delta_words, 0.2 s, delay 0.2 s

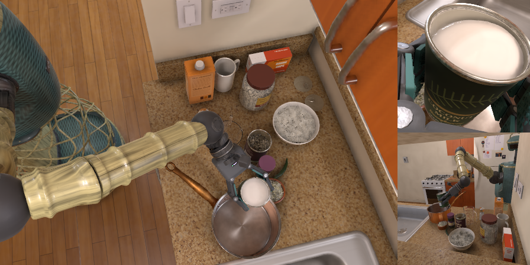R 150 896 181, 57 55 -62, -79 16 -59, 74. Camera 1087, 0 93 37, 100 0 0

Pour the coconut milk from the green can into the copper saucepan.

R right 11 up 1 near 2 tipaway 12 cw 8 tipright 4 close 5
